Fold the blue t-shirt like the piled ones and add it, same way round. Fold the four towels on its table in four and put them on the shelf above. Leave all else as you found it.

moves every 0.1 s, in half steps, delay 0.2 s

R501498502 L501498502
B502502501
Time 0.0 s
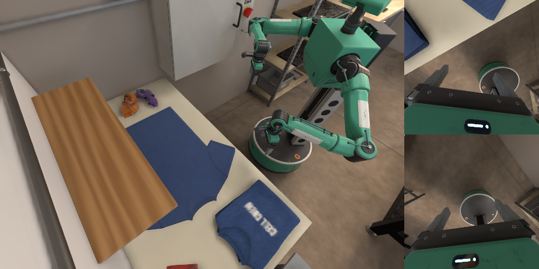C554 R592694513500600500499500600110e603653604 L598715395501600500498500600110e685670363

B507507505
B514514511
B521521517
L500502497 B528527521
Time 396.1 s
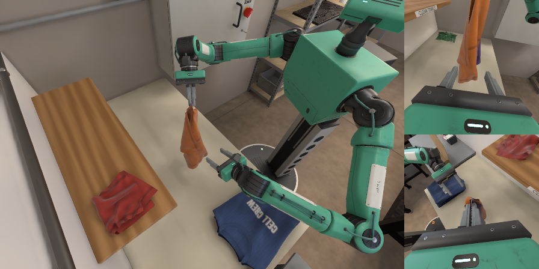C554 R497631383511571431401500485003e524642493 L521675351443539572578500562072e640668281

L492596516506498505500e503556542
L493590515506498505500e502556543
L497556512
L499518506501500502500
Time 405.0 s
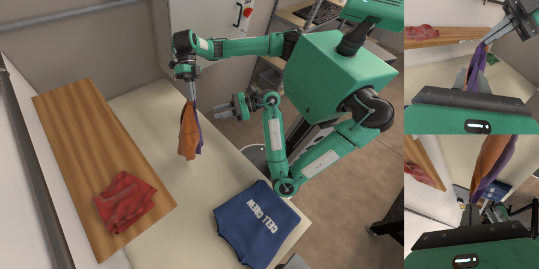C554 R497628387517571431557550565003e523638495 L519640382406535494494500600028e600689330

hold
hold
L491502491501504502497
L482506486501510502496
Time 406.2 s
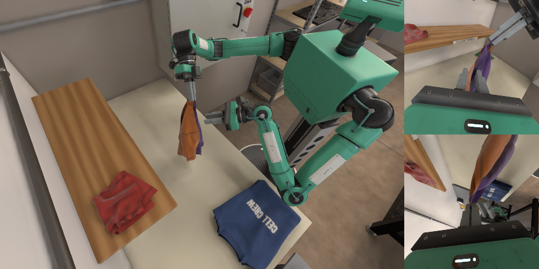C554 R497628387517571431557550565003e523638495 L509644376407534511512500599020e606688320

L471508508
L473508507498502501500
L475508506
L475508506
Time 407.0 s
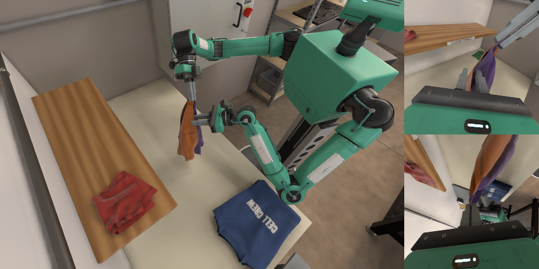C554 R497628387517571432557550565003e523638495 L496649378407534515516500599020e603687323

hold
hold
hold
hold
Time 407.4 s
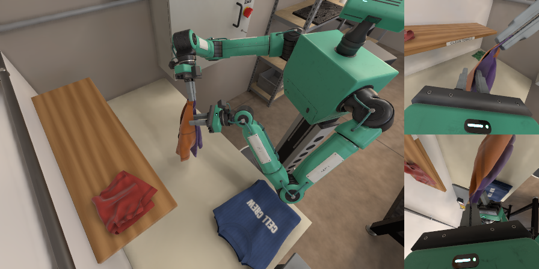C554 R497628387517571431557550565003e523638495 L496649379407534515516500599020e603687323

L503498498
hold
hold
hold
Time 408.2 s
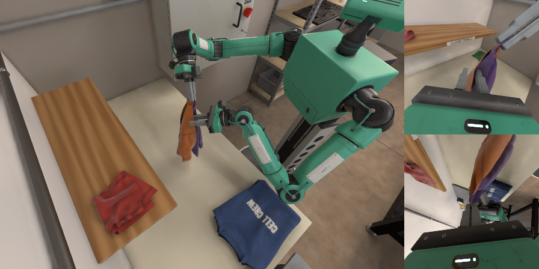C554 R497628387517571431557550565003e523638495 L496649378407534515516500599020e603687323

hold
hold
hold
hold
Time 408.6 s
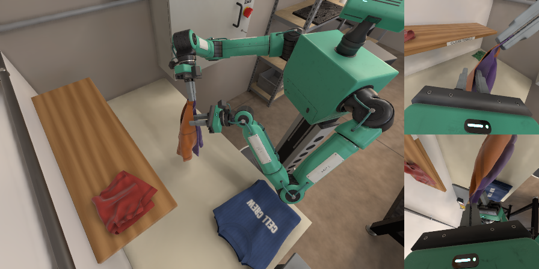C554 R497628387517571431557550565003e523638495 L496649378407534515516500599020e603687323

hold
hold
hold
hold
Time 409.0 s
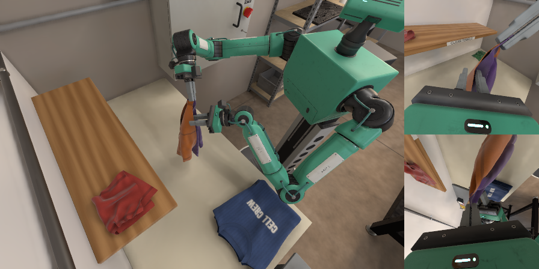C554 R497628387517571431557550565003e523638495 L496649378407534515516500599020e603687323

hold
Le496492488
L503496500e492470461
Le488448439
Le487436431
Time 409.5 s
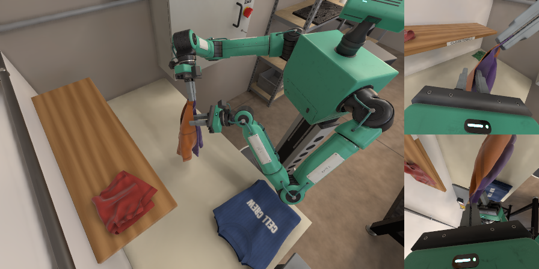C554 R497628387517571431557550565003e523638495 L496649379407534515516500599020e602685319

Le488432435
Le488428439
Le487426445
Le490446463
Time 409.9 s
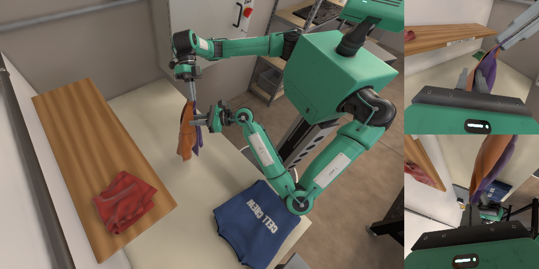C554 R497628387517571431557550565003e523638495 L496649378407534514515500599020e599670306

hold
hold
hold
hold
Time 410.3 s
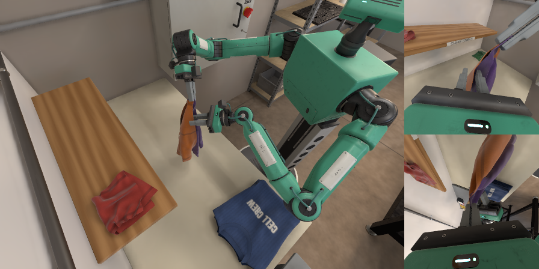C554 R497628387517571432557550566003e523638495 L496649378407534514516500599020e598664301

L500510500500500500497
L500520500
L500526500
L500524500502502499496
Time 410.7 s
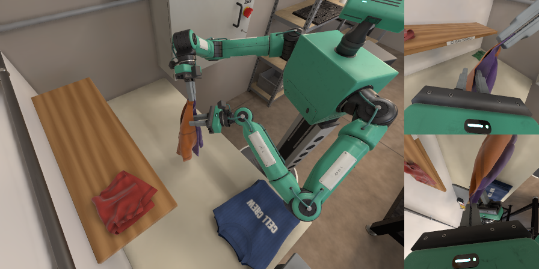C554 R497628387517571432557550565003e523638495 L495652378407534515516500599017e599665301

L500526500
L500524500
L501524502
L500524503e507508503
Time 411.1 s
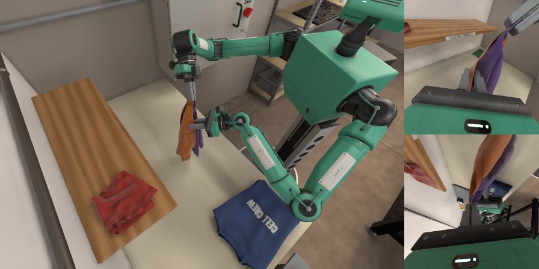C554 R497628387517571432557550565003e523638495 L495657378407534516516500599013e601668301

L500524503e505508504
L501524502500500500497e505510504
L502526503500500500509e506514505
L500522503e506512505
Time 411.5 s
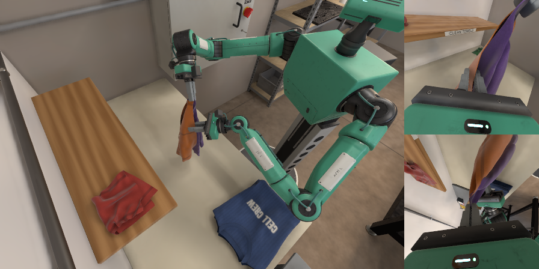C554 R497628387517571432557550566003e523638495 L495663379407535516516499599010e603670302

L501514502e502506503
hold
hold
hold
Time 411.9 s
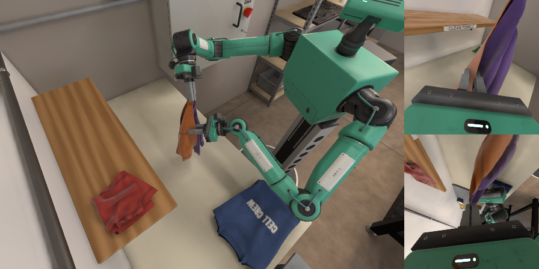C554 R497628387517571432557550566003e523638495 L494667379407534516516500599012e604672303

hold
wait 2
R503498500501500502500
R503496500503496510500
R504496499505492521500
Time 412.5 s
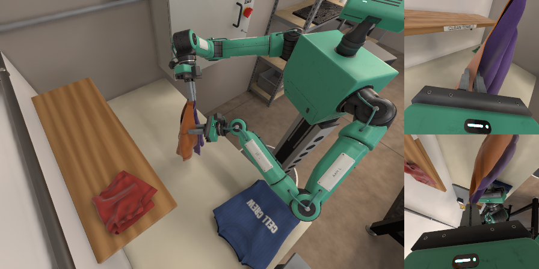C554 R497628387517571432557550566003e523638495 L494666379407535516516500599012e604672303

R503496498508492524500
R503498498509492526500
R502498499509492526500
R503498500509492526500
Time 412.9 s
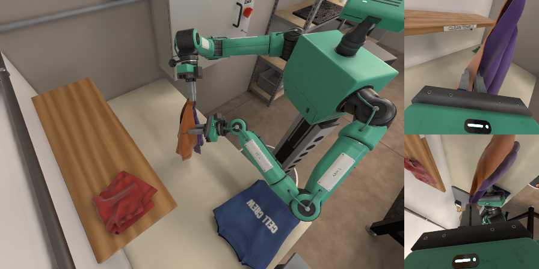C554 R497628386511575435548554570003e522636495 L494666379407535516516500599012e604672303

R503496500508492524500
R504498499508490524500
R502498499509490526500
R502498499509492526500e497480500
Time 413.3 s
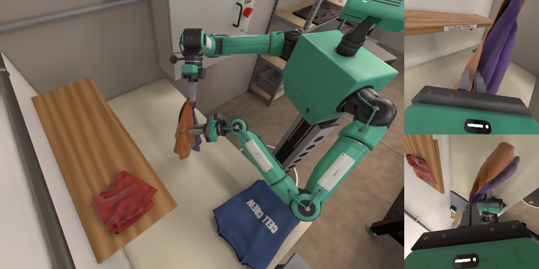C554 R497628386500580440533557575003e522632495 L494666379407535516516500599012e604672303

R504496499507492527500
R504498499507490527500
R503496500509490526500
R502496499508492524500
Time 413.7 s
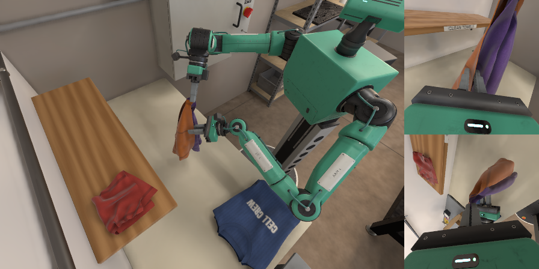C554 R497628386487582445514557581003e521628495 L494666379407535516516499599012e604672303

R503498498508492524500
R503498498509490526500
R503496500509490526500
R503496500508492524500
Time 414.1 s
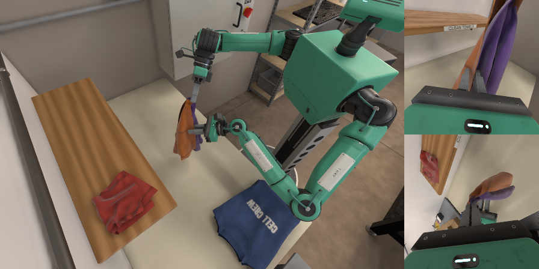C554 R497628385475582448499553585003e521626495 L494666379407535516516499599012e604672303

R504498499507492527500
R503498498507490527500
R503498498508490524500
R503498500508492524500
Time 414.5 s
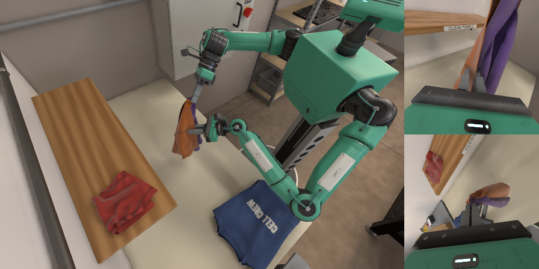C554 R497628385464579451485547587003e521624496 L494666379407535516516499599012e604672303

R503498500509492526500
R503498500509492526500
R503496498509490526500
R503498498509490526500
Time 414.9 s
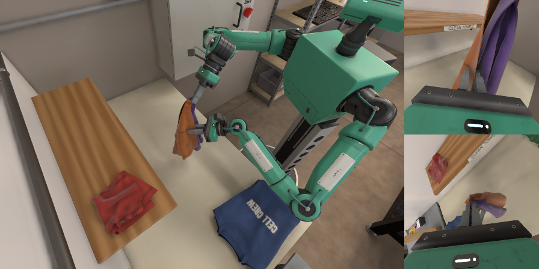C554 R497628385452574453470536588003e521623496 L494666379407535516516499599012e604671303

R503498500506492525500e501492504
R503498500506492525500
R503496500509490526500
R503496500509490526500
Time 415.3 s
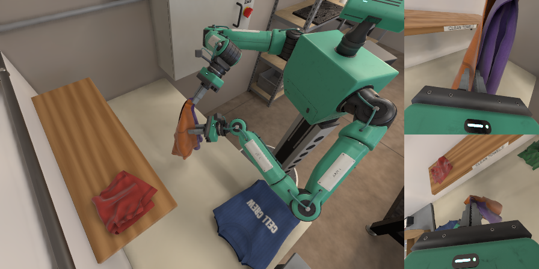C554 R497628384441566453458525588003e521621498 L494667379407535516516499599012e604672303

R503498498508492524500
R503498498506492525500
R503498498509490526500
R503498500508492524500
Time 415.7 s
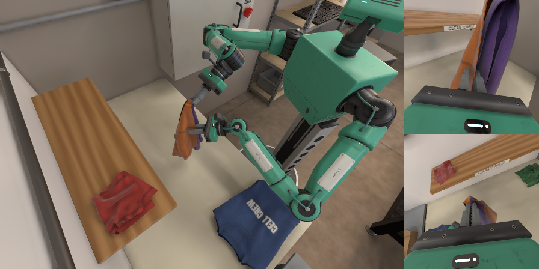C554 R497627384433558453449511586003e521621498 L494666379407534516516500599012e604672303

R503498500503496515500
R503498500
hold
hold
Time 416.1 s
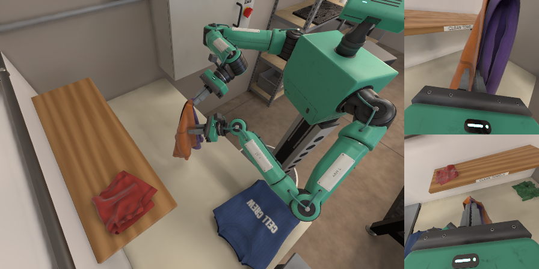C554 R497627384428550452445500583003e521621499 L494666379407535516516499599012e604672303

hold
hold
hold
hold
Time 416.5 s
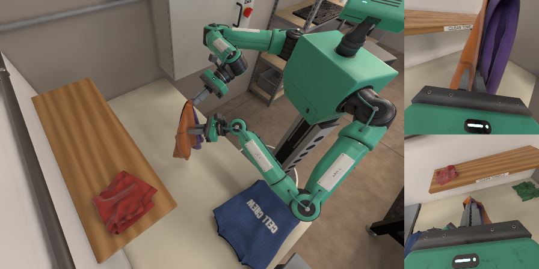C554 R497627384428550452445501583003e521621499 L494666379407535516516499599012e604672303

hold
hold
L501498502500500500494
L501498502500500500494
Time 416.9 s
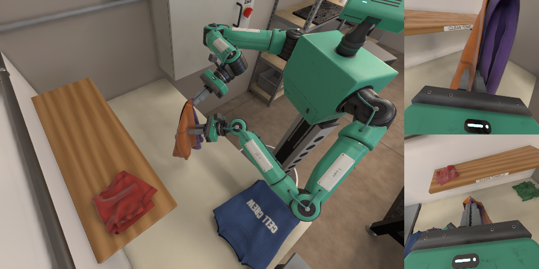C554 R497627384428550452445501583003e521621499 L494666379407535516516499599012e604672303

L503498500500500500505
L503498500500500500495
hold
hold
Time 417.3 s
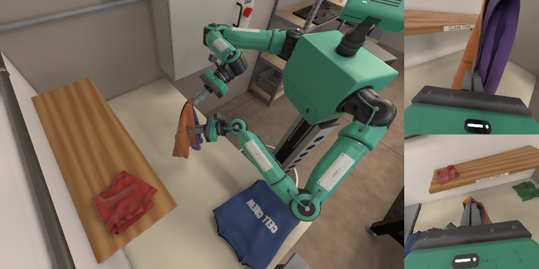C554 R497627384428550452445501583003e521621499 L494666379408535516516499599004e603672303

hold
hold
hold
hold
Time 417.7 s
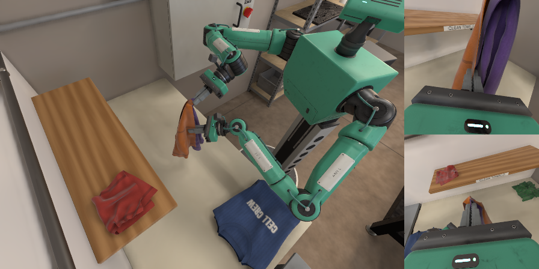C554 R497627384428550452445501583003e521621499 L494666379408535516516499599003e603672303

hold
hold
hold
hold
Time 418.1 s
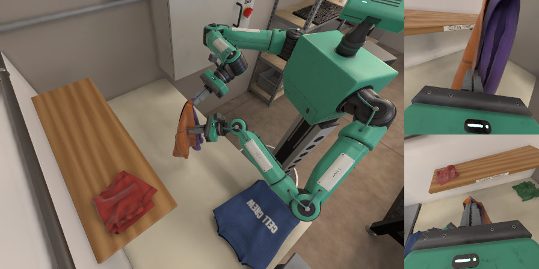C554 R497627384428550452445501583003e521621499 L494666379408535516516499599003e603672303

L518496494
L535494490498500501500
L541490488
R504496499501500502500 L539488489
R503498500 L538488487
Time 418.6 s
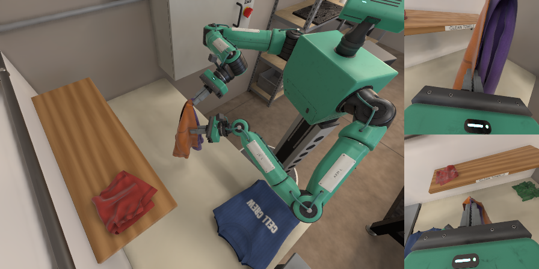C554 R497628384428550452445501583003e521621499 L498666378407535515516500599003e606672301

L536488489499502498500
L536484489499506496500
L536480489498508494500
L533480488497508492500e512464469
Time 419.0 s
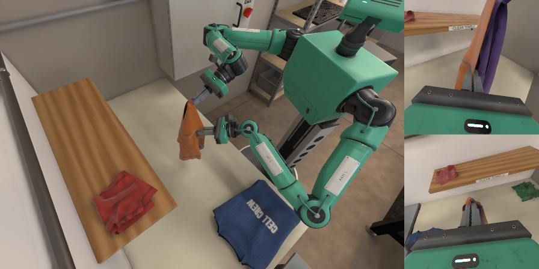C554 R497627384428550452445500583003e521621499 L506664375408535516518500598003e611670295

L530480491498506494500e509466471
L521486495499504496500e505480484
hold
hold
